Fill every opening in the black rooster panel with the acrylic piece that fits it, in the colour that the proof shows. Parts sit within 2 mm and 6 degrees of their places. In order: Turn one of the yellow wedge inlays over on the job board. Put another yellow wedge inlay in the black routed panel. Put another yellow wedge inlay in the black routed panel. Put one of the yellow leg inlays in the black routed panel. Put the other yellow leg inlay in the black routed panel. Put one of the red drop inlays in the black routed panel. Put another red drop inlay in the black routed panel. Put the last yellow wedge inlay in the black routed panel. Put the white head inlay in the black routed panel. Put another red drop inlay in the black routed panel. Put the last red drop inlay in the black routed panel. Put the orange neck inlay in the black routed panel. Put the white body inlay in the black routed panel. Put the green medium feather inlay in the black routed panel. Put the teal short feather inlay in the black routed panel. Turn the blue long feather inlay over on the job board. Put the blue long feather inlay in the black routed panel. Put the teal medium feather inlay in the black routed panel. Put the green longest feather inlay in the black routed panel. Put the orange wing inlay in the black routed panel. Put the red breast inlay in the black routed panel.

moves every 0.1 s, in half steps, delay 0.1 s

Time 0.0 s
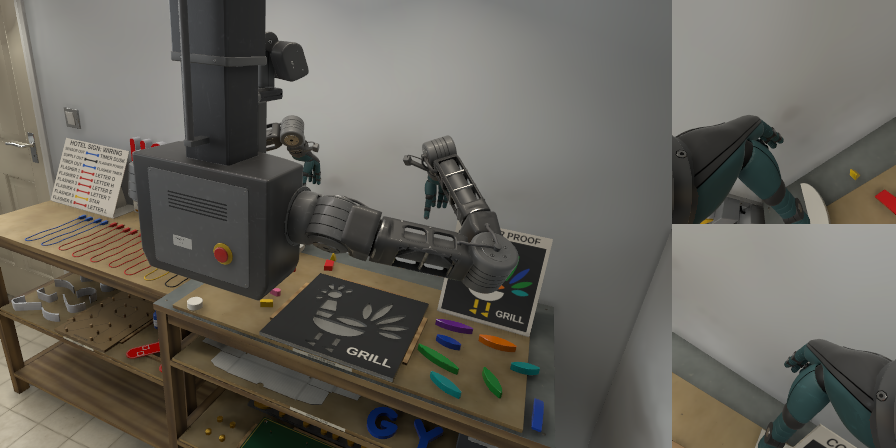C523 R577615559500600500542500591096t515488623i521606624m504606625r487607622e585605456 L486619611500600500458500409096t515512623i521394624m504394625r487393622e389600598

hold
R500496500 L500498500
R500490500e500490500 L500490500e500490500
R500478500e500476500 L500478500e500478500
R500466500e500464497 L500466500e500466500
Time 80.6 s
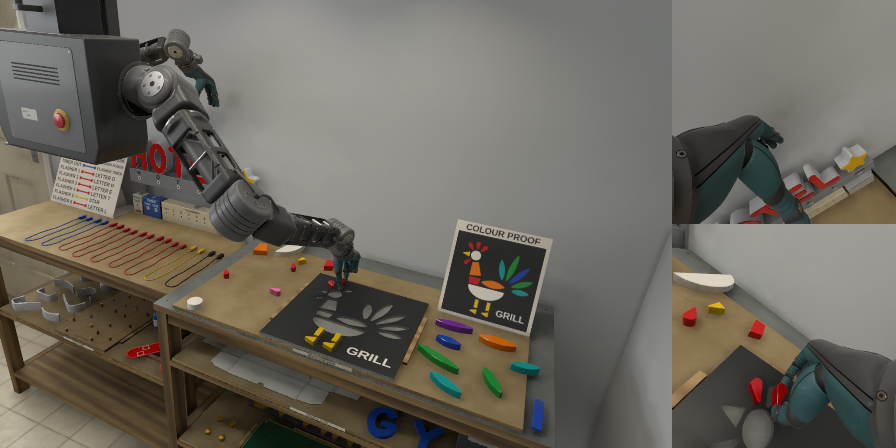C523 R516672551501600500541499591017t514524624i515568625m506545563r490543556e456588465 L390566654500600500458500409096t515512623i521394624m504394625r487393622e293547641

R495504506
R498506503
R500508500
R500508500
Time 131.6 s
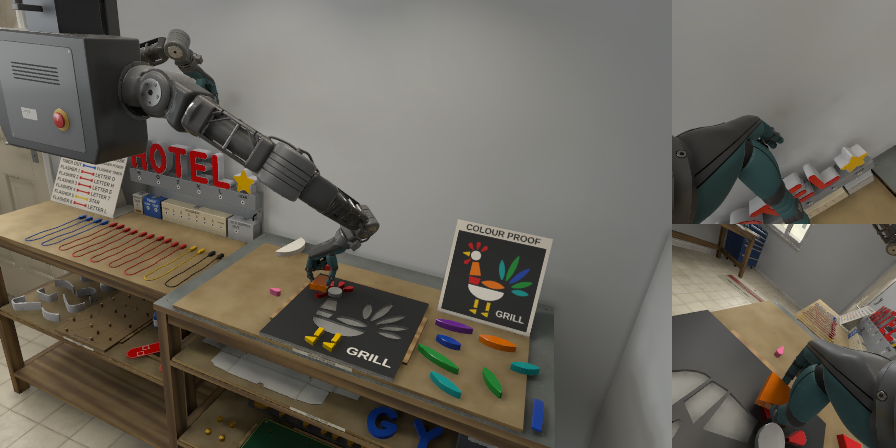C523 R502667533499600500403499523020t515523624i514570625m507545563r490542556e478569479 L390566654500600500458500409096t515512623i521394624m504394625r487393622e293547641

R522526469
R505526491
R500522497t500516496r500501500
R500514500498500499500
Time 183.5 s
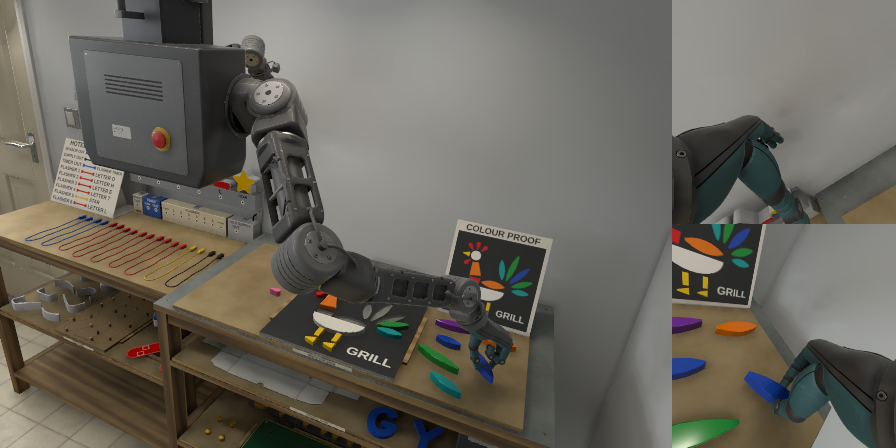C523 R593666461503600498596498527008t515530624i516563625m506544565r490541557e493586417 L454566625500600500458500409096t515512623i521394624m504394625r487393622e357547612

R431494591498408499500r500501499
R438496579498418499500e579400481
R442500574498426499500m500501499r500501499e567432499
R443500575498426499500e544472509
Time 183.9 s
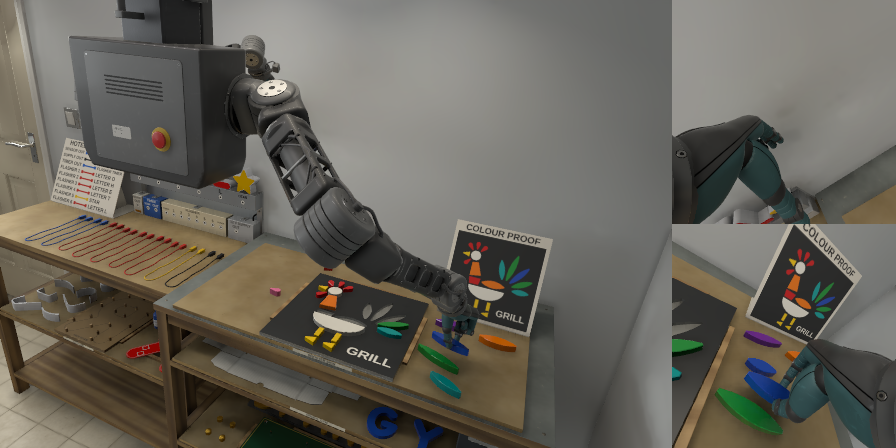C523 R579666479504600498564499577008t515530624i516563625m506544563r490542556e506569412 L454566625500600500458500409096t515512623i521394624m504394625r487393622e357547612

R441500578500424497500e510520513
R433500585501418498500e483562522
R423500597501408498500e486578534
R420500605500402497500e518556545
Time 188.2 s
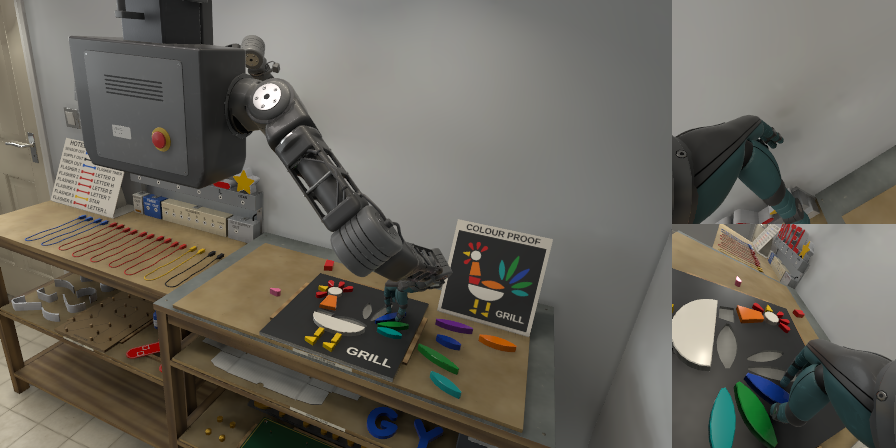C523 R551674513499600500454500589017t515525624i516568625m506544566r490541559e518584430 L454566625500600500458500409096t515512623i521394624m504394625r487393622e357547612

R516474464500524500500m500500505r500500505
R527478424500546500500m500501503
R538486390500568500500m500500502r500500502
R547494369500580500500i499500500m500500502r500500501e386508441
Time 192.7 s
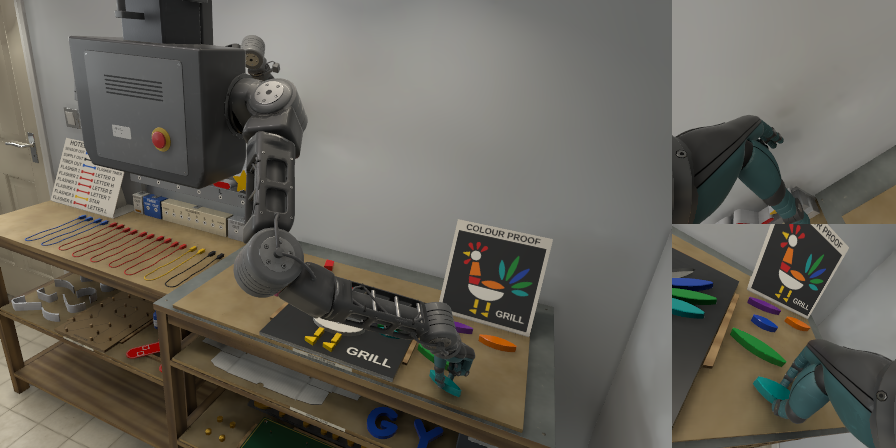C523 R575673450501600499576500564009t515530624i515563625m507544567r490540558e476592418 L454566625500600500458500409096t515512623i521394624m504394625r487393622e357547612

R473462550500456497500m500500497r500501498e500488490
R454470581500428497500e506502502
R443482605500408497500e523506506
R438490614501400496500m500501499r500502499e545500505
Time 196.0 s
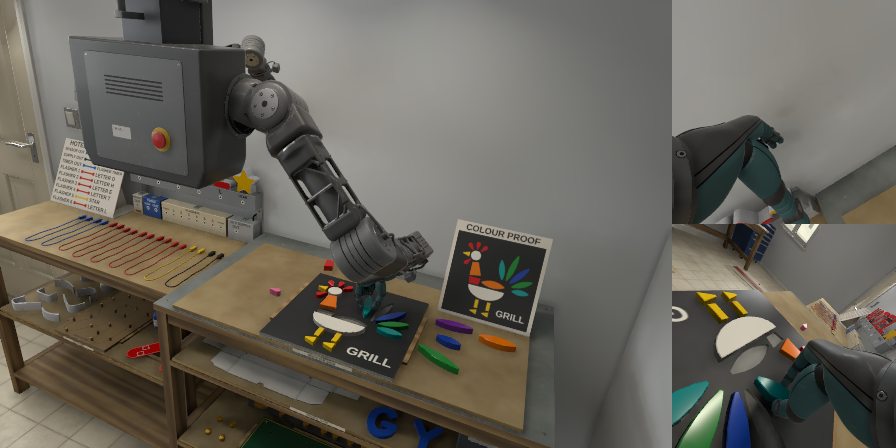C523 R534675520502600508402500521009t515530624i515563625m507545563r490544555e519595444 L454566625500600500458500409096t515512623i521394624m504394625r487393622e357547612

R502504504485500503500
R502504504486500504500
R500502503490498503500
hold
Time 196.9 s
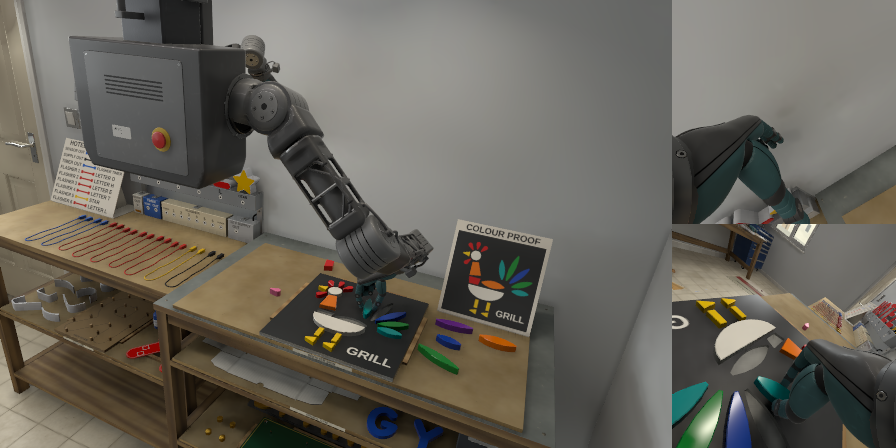C523 R534675521500600499402500521009t515530624i515563625m507545563r490544555e521596448 L454566625500600500458500409096t515512623i521394624m504394625r487393622e357547612

Rt500498500i500502500
R500500500t500496500i500504500
R500496500t500490500i500511500m500500502r500499502
R500492500t500489500i500511500m500499507r500499505
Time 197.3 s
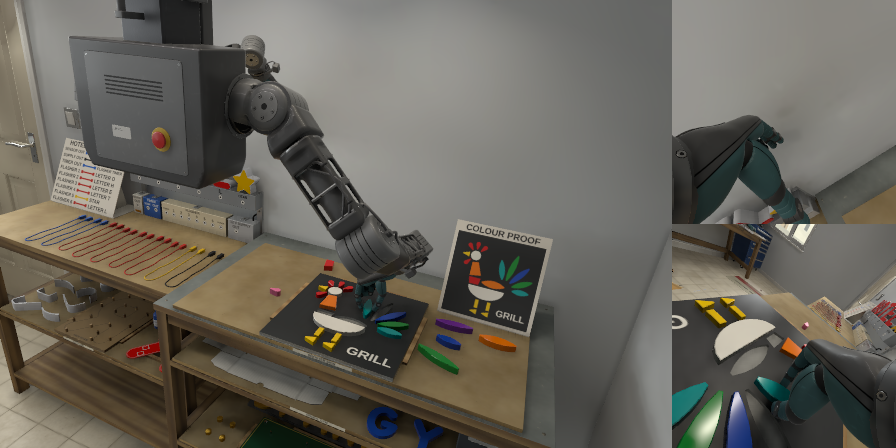C523 R534676521500600499402500521015t515526624i515567626m507545563r490543555e521596448 L454566625500600500458500409096t515512623i521394624m504394625r487393622e357547612

R500488500t500493500i500507499m500498507r500499505
R501484498m499499507r500499505
R507478495500506500500m499500505r500499505
R514474486500518500500r500499504
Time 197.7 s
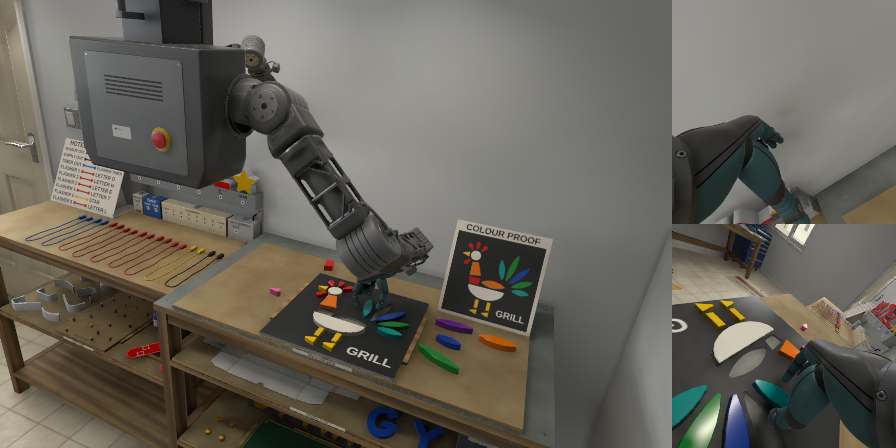C523 R534673521500600499402500522027t515518624i515576625m506543571r490542562e522595446 L454566625500600500458500409096t515512623i521394624m504394625r487393622e357547612

R530476465500544500500m500500502r500499503
R544482443500570500500
R557492428502590501500
R565498421502598501500
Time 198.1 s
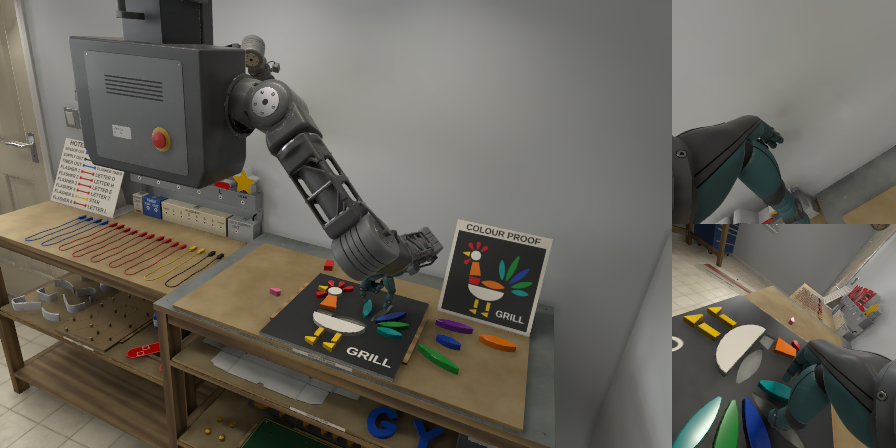C523 R541668513499600499416500555027t515517624i515576625m506543574r490541566e514592433 L454566625500600500458500409096t515512623i521394624m504394625r487393622e357547612

R569502419500602500500
R569504419498602499500
R566504419498602499500
R565504421500602497500
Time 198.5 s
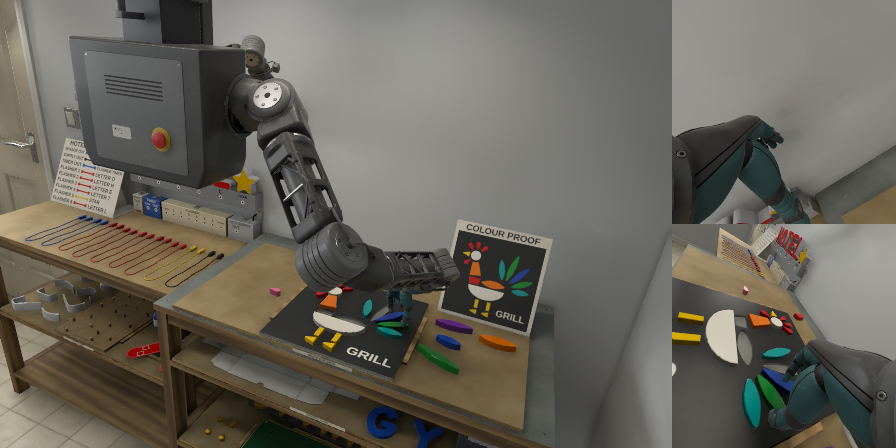C523 R555668496499600500473500596027t515517624i515576625m506543574r490541566e497592423 L454566625500600500458500409096t515512623i521394624m504394625r487393622e357547612

R566504422500602497500
R565504424498600499500
R561506429498594499500
R553508440498584499500e455524515
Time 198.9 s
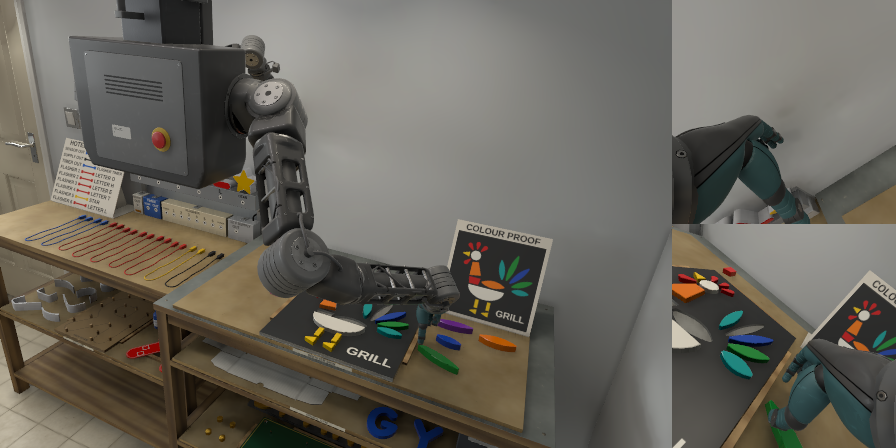C523 R569668480500600500543500590027t515517624i515576625m506543574r490541566e483594421 L454566625500600500458500409096t515512623i521394624m504394625r487393622e357547612

R537512460498560499500
R519512482498534499500
R508512496
R503510500
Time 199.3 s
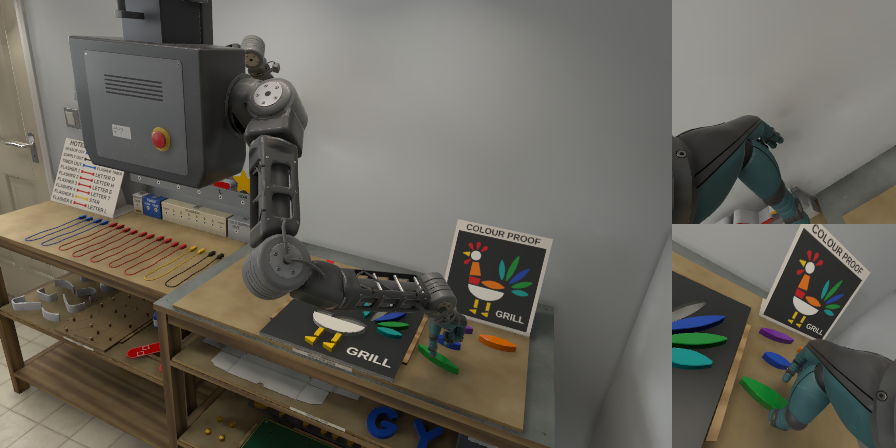C523 R576670471501600500573500568027t515517624i515576625m506543574r490541566e479598424 L454566625500600500458500409096t515512623i521394624m504394625r487393622e357547612

R500508503500500500500
R500504503
hold
hold
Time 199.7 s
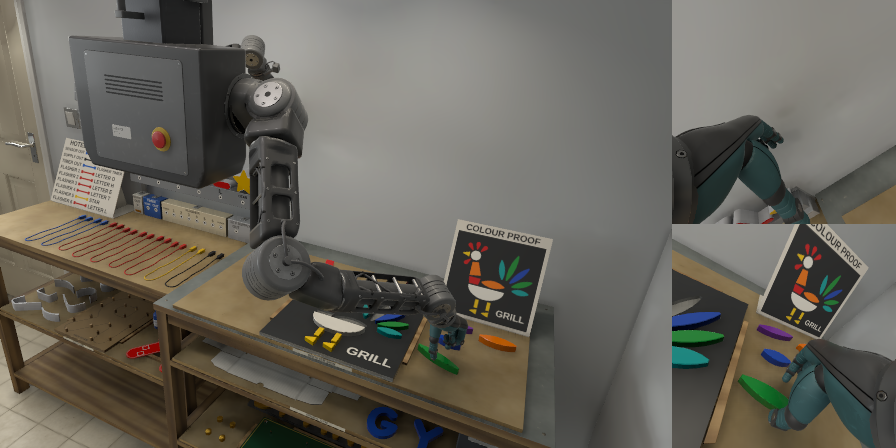C523 R576671472501600500574499568027t515517624i515576625m506543574r490541566e479598424 L454566625500600500458500409096t515512623i521394624m504394625r487393622e357547612

hold
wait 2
R500508500t500505500i500496500
R497516500498500499500
R497520500t500505500i500496500
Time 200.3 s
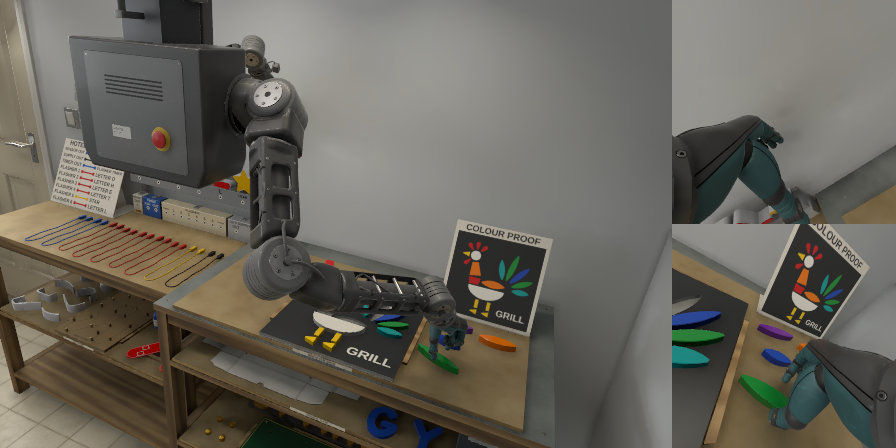C523 R576673472501600499574500568023t515521624i515574625m506543574r490541566e479598425 L454566625500600500458500409096t515512623i521394624m504394625r487393622e357547612

R497520500t500504500i500497500
R500514500t500504500i500496500
R502508501t500504500
Rt500504500i500497500
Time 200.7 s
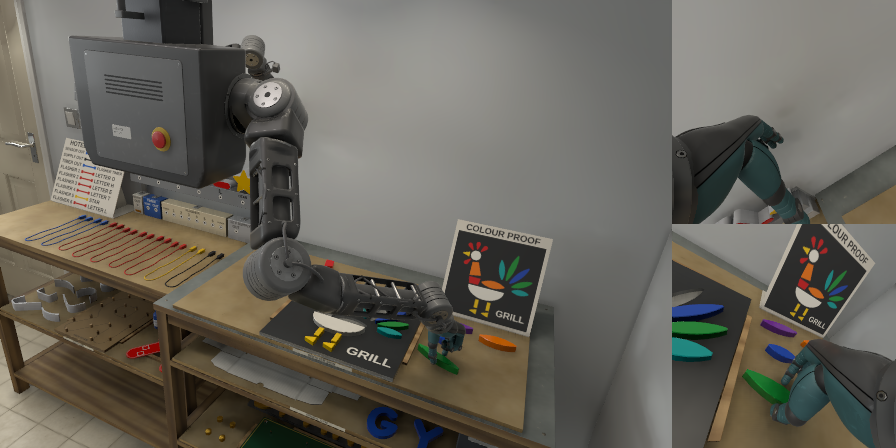C523 R576676472501600499574500568016t515525624i515570625m506543574r490541566e479599426 L454566625500600500458500409096t515512623i521394624m504394625r487393622e357547612

R500502500t500504500i500497500
Rt500504500i500497500
Rt500504500i500497500
Rt500504500i500497500
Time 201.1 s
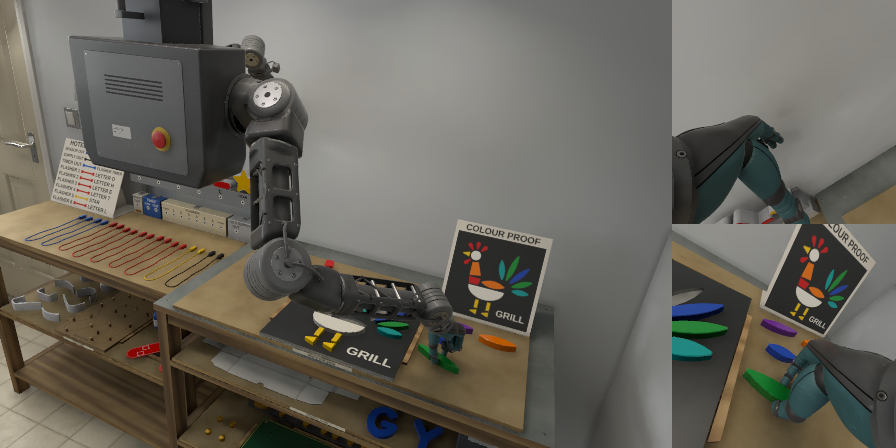C523 R576676472501600499574500568010t515530624i516567625m506543574r490541566e479599426 L454566625500600500458500409096t515512623i521394624m504394625r487393622e357547612

Rt500499500i500499500
Rt500506498i500494499m500500499
R500498500t501514495i501487496m500500497r500500497
R501490498t502520493i503482494m500500497
R500480500500498500500t502518494i503482494m500500497r500500497
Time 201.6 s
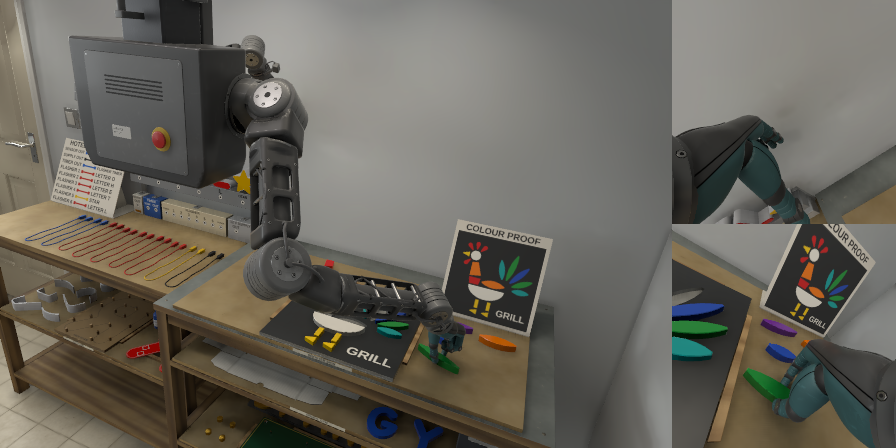C523 R576676472501600499574500568007t515532624i515566625m506543572r490541564e479599426 L454566625500600500458500409096t515512623i521394624m504394625r487393622e357547612

R497466508500490500500m500500497r500500497
R490458520501480498500i502482494m500500497
R475462544500456497500m500500497r500500497
R460472570498430499500
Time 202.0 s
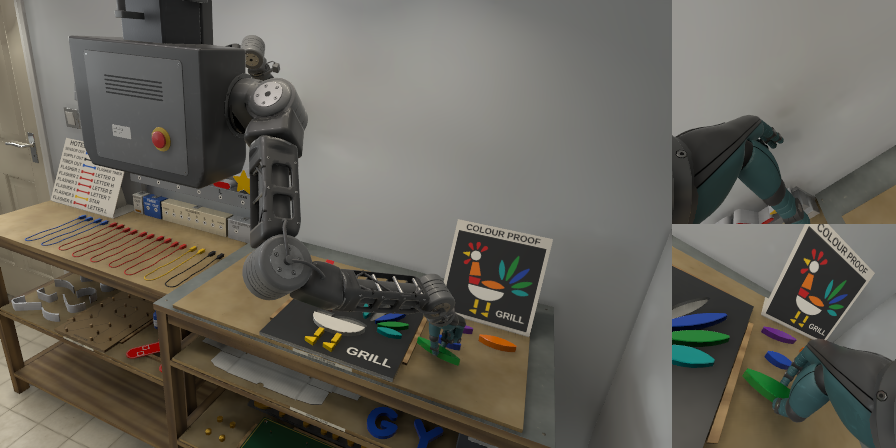C523 R574669474502600499567499575007t515532624i516565625m506543568r490541561e481595422 L454566625500600500458500409096t515512623i521394624m504394625r487393622e357547612

R452482587500414497500m500500497r500501497
R447490593500408497500
R443498595500406497500
R445498596501406496500m500501498r500501498
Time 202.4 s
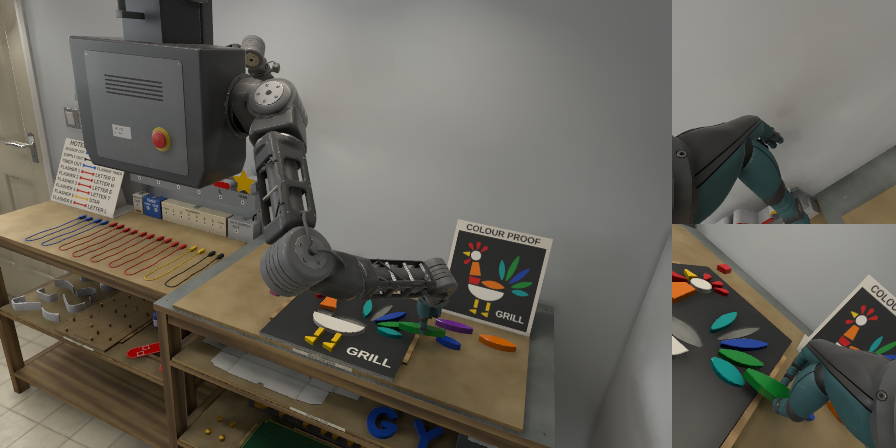C523 R564666492504600499513500599007t515532624i516565625m506543565r490542557e494591421 L454566625500600500458500409096t515512623i521394624m504394625r487393622e357547612

R447498596502406497500
R446500595501406498500
R448502592501410498500
R453506583502418497500
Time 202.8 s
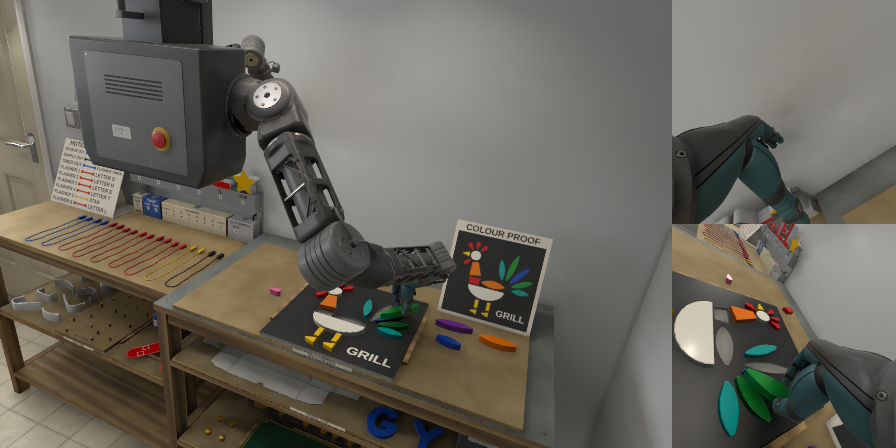C523 R553667512506600503449500586008t515532624i516565625m506544563r490542556e511592431 L454566625500600500458500409096t515512623i521394624m504394625r487393622e357547612

R467514558501440498500
R480518535502464501500
R492518514502484501500
R496516505
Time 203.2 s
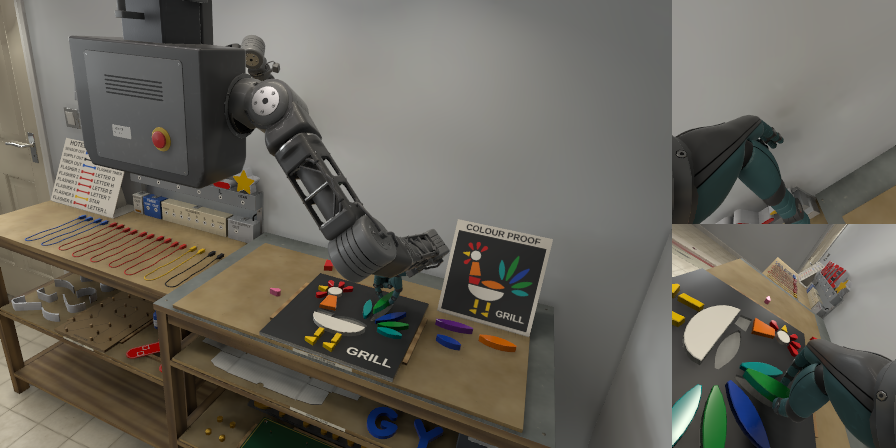C523 R547669522505600506421500562008t515532624i516565625m506544563r490542556e518593439 L454566625500600500458500409096t515512623i521394624m504394625r487393622e357547612

R500512500
R500508500
hold
hold
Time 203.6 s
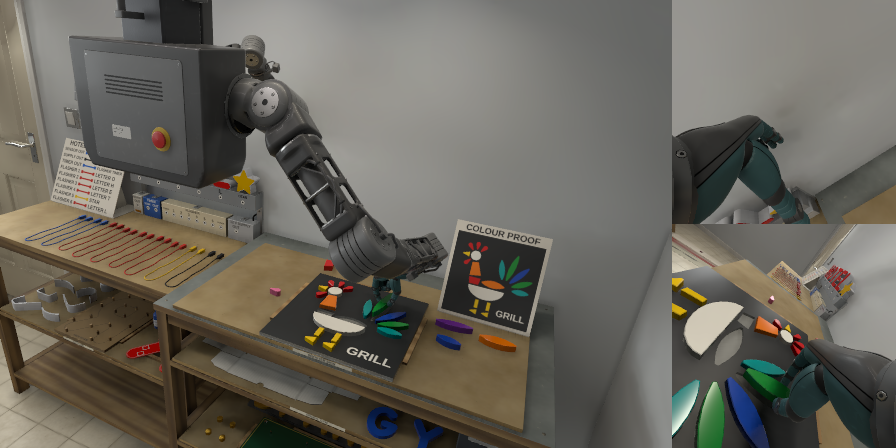C523 R546672523505600506420500560008t515532624i516565625m506544563r490542556e518594441 L454566625500600500458500409096t515512623i521394624m504394625r487393622e357547612

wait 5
R501500498500502500500
R504502495500504503500
R502504497
R501506498
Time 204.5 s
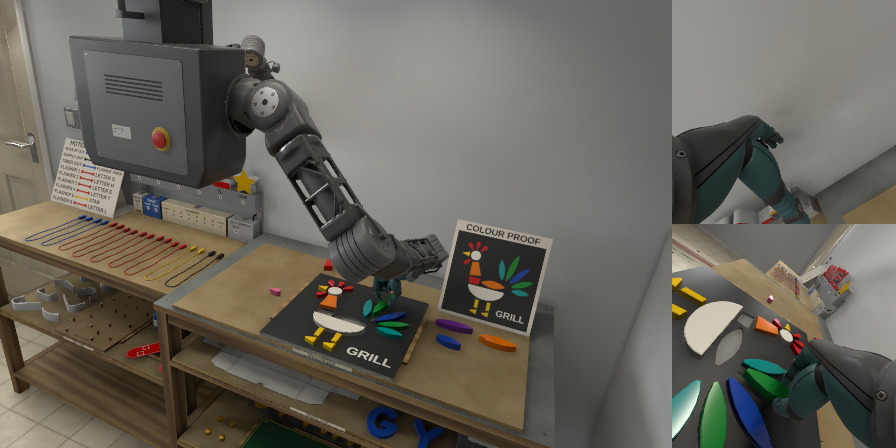C523 R547672522504600507421499562008t515532624i516565625m506544563r490542556e517594441 L454566625500600500458500409096t515512623i521394624m504394625r487393622e357547612

R498508499
R497510495
R493508492
R492506491
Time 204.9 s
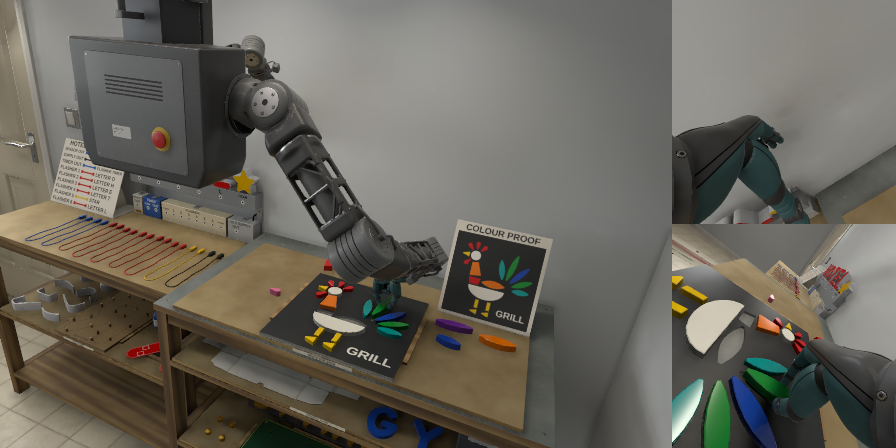C523 R546674521504600506421499562008t515532624i516565625m506544563r490542556e517595440 L454566625500600500458500409096t515512623i521394624m504394625r487393622e357547612

R495506493496500502500
R500506497493500505500
R503504502491500505500
R502502501491500505500
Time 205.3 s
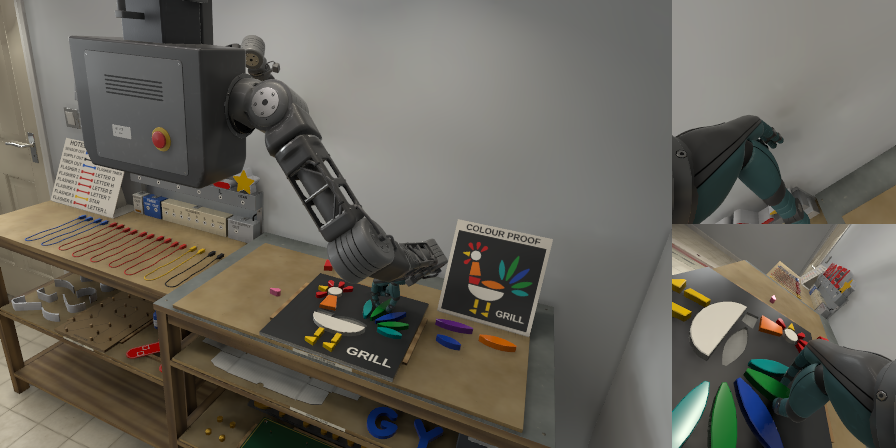C523 R546675521501600503421499562008t515532624i516565625m506544563r490542556e518595442 L454566625500600500458500409096t515512623i521394624m504394625r487393622e357547612

R502502501
hold
R500500500
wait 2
R500500500500502500500t501509498i501491498
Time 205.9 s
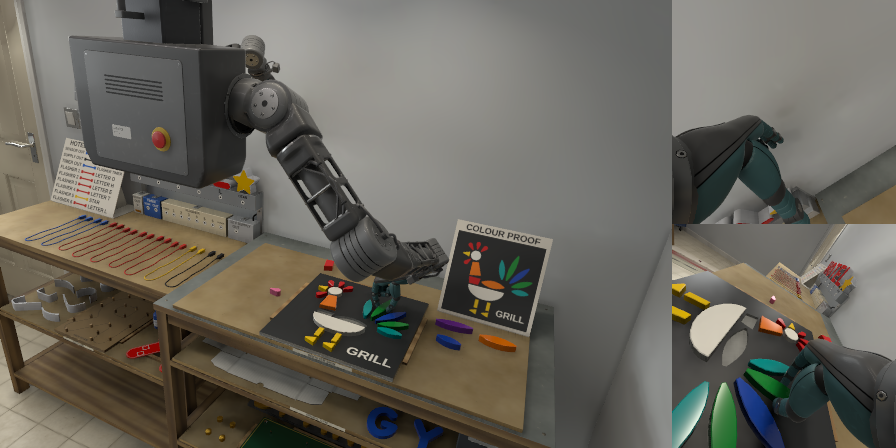C523 R546675521500600500421500562008t515532624i516565625m506544563r490542556e519595443 L454566625500600500458500409096t515512623i521394624m504394625r487393622e357547612

Rt500501500i500499500
Rt500498500i500502500
Rt500496500i500504500
R500498500500498500500
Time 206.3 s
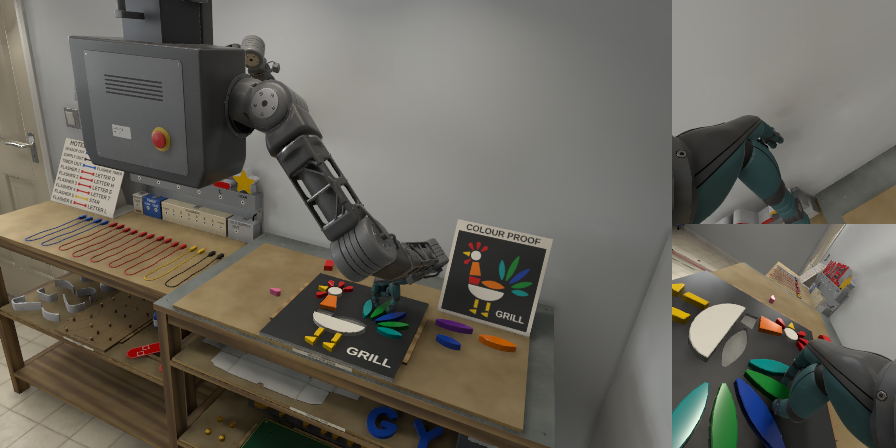C523 R546675521500600500422500563012t515530624i516568625m506544563r490542556e519595443 L454566625500600500458500409096t515512623i521394624m504394625r487393622e357547612

R500494500t500496500m500500501r500500501
R500488500t500496500i500499500m500499505r500498505
R500484500t500496500i499500500m500500506r500497506
R504478498500504500500m500500506r500498506
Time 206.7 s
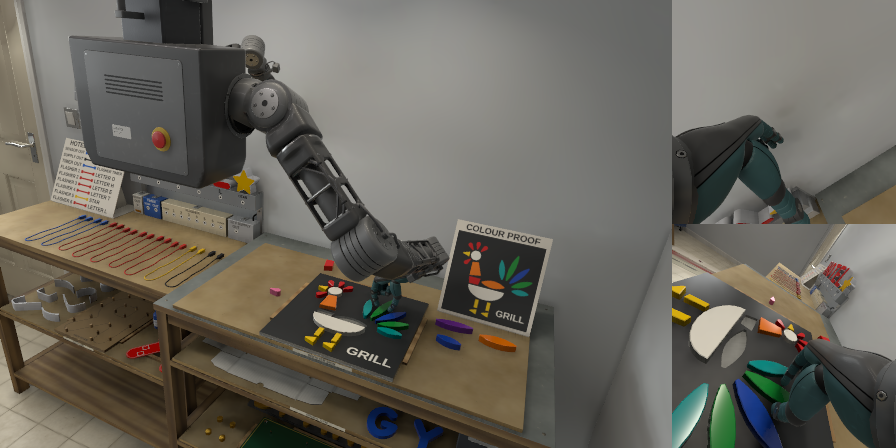C523 R546673521500600500421500562017t515525624i515569625m506544568r490540560e519594442 L454566625500600500458500409096t515512623i521394624m504394625r487393622e357547612

R511474496500512500500i500501500m500500505r500500505
R524476489502530501500m500499504r500501504
R542482482500548503500m500500502
R559492473499570502500m500500502
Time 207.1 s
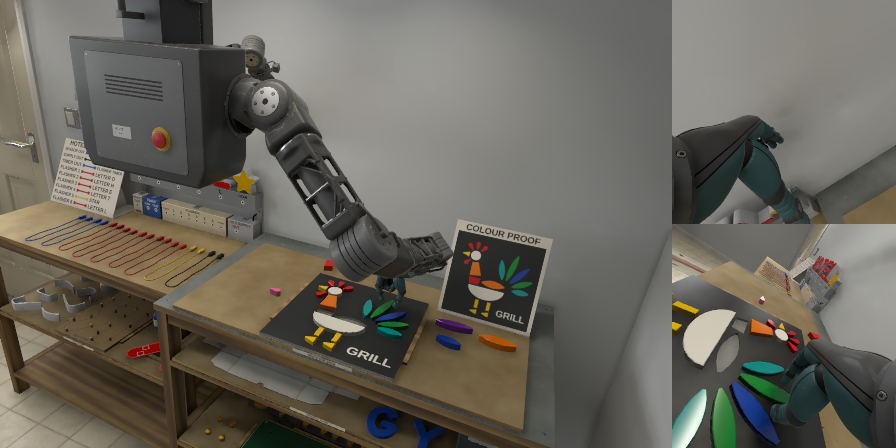C523 R550669519499600501435499576018t515524624i515571625m506543573r490540565e517593438 L454566625500600500458500409096t515512623i521394624m504394625r487393622e357547612

R575498470500586500500
R581502465500596500500
R585502463500600500500
R587502464498600499500
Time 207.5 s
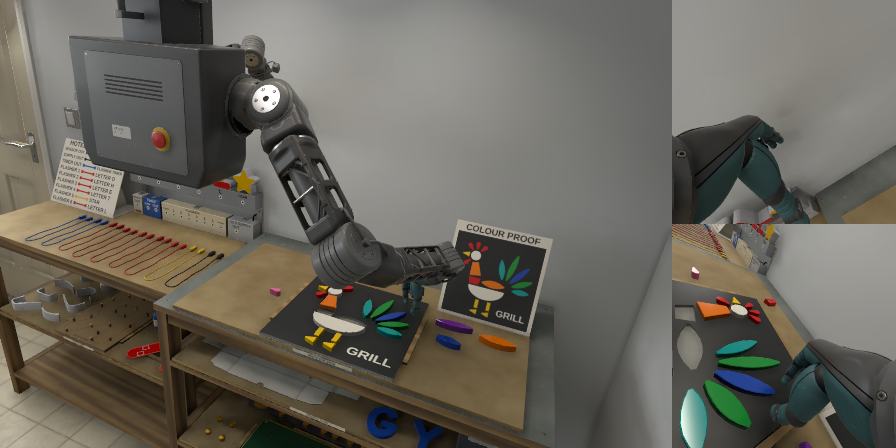C523 R567668512499600501494499600018t515524624i515571625m506543574r490541566e508595432 L454566625500600500458500409096t515512623i521394624m504394625r487393622e357547612

R587502464498600499500
R586502466498600499500e463528509
R586502468498600499500e461544530
R585502470498600499500e462556554
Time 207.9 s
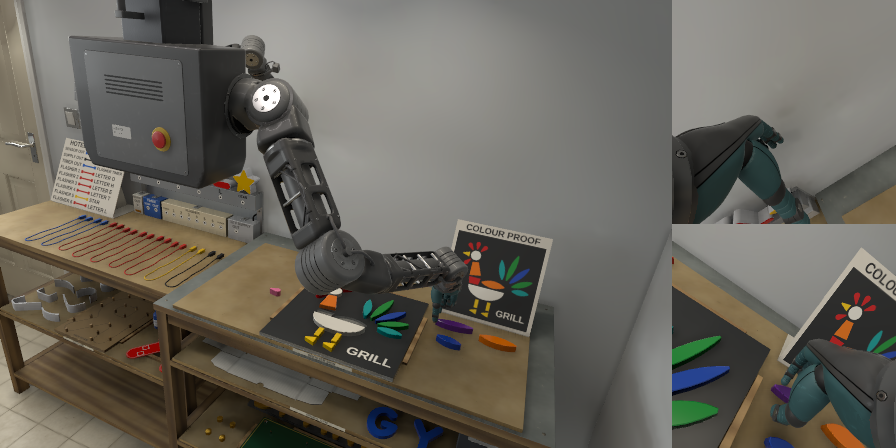C523 R585668504500600501560499580018t515524624i515571625m506543574r490541566e501600434 L454566625500600500458500409096t515512623i521394624m504394625r487393622e357547612

R586502471498600499500e468562579
R586502471498600499500
R585502473498600499500
R585500473497600498500
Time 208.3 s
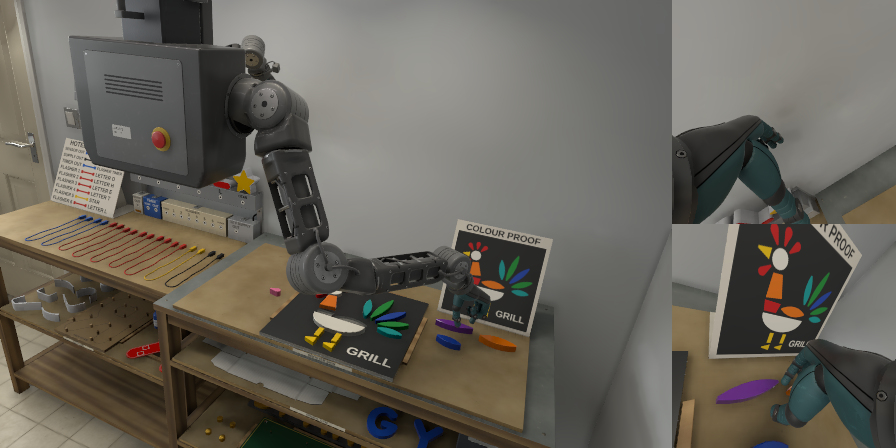C523 R602668497501600502598499522018t515524624i515571625m506543574r490541566e497611452 L454566625500600500458500409096t515512623i521394624m504394625r487393622e357547612

R582500473496596499500
R570500479496580499500
R555502482496564499500
R534508489496540499500
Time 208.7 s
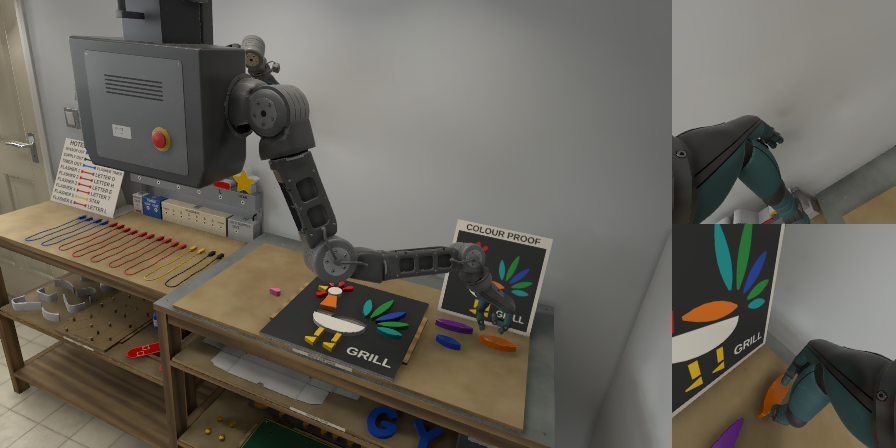C523 R617669491502600500594498465018t515524624i515571625m506543574r490541566e506613473 L454566625500600500458500409096t515512623i521394624m504394625r487393622e357547612

R518510496498522499500
R507510498
R501508498
R502506501
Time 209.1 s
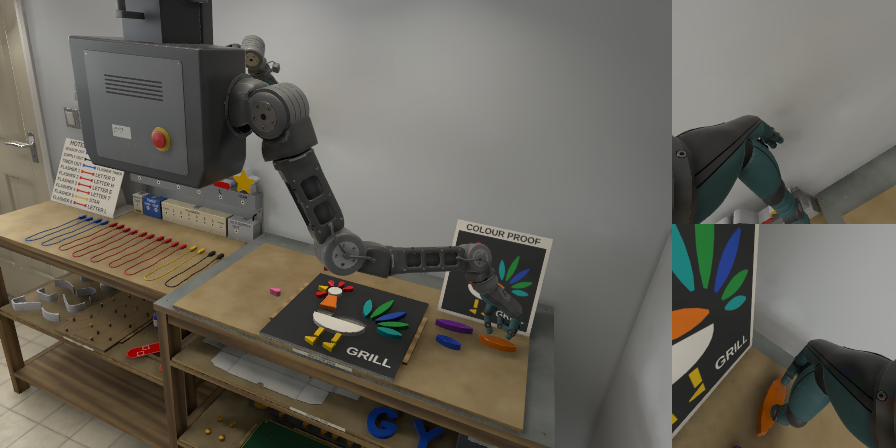C523 R619671490502600500590498456018t515524624i515571625m506543574r490541566e509612476 L454566625500600500458500409096t515512623i521394624m504394625r487393622e357547612

hold
hold
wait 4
R498502499t500487500i499512500
R498504499t500475500i499524500
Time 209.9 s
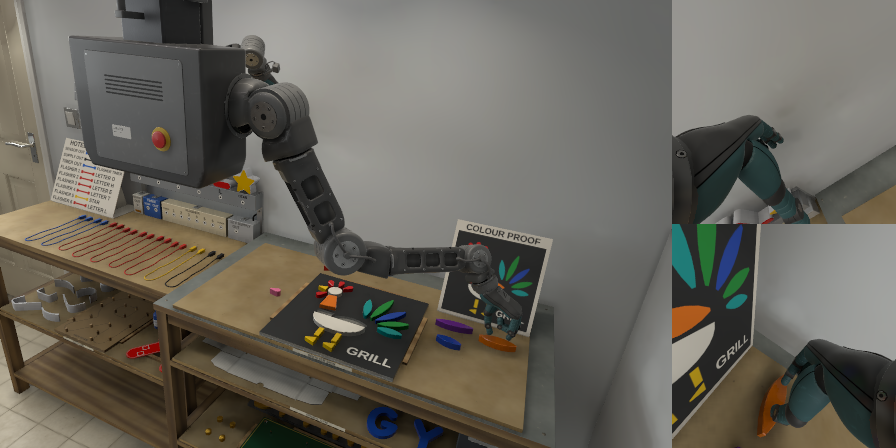C523 R619671490503600500590498456019t515523624i515571625m506543574r490541566e509612476 L454566625500600500458500409096t515512623i521394624m504394625r487393622e357547612

Rt501470499i500529499
R501502498t501477499i501520499
Rt500487498i501512498
R500500497t500495499
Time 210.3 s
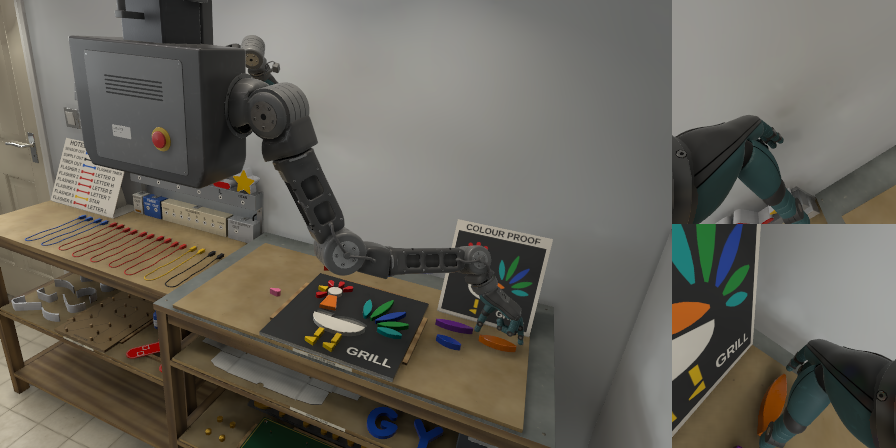C523 R619672490502600500590498456069t515489623i515604624m506543574r490541566e509612476 L454566625500600500458500409096t515512623i521394624m504394625r487393622e357547612

hold
R498502499499500502500
R500508500
R500512500
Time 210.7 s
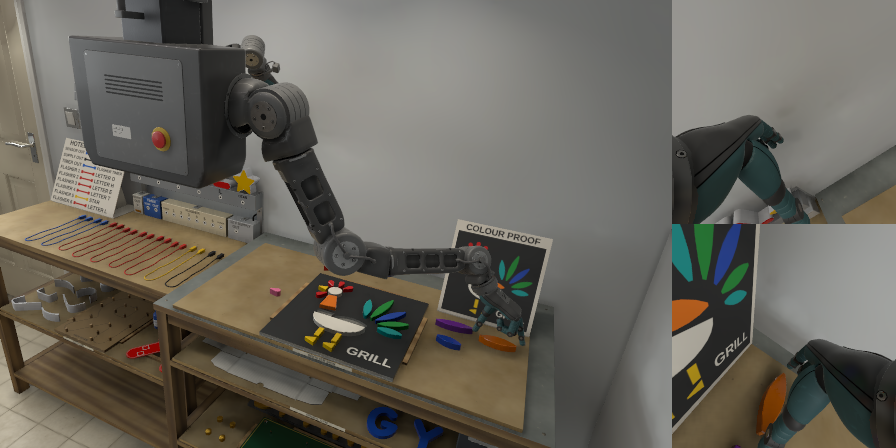C523 R619672489502600499590498456072t515488623i515606624m506543574r490541566e509612476 L454566625500600500458500409096t515512623i521394624m504394625r487393622e357547612

R500516500
R500518500
R500514500
R500508500
